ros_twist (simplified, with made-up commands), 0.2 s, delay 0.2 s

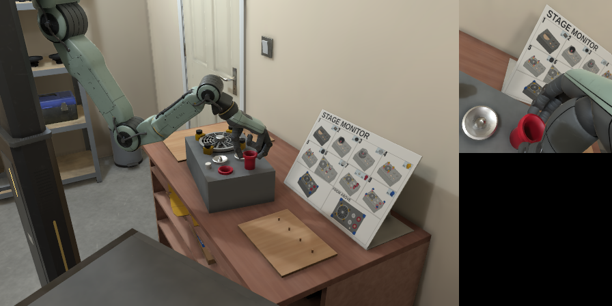R 432 -480 174, 0 0 -100, 83 -56 0, 41, tips 21 26 148, 31 86 150, 8 87 149, -13 51 68. Base. Camera -373 -1303 747, 59 68 -45, 75 -66 -2

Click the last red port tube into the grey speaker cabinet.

twist: {linear: {x: 0.000, y: 0.003, z: -0.065}, angular: {x: 0.00, y: 0.00, z: 0.00}}
gripper: {position: 0.026}
thumb: {thumb_x: -0.008, thumb_y: -0.001, thumb_z: 0.000}
index: {index_x: 0.000, index_y: 0.000, index_z: 0.000}
middle: {middle_x: 0.000, middle_y: 0.000, middle_z: 0.000}
ring: {ring_x: 0.000, ring_y: 0.000, ring_z: 0.000}
cmd_vel: {linear: {x: 0.000, y: 0.000}, angular: {z: 0.00}}
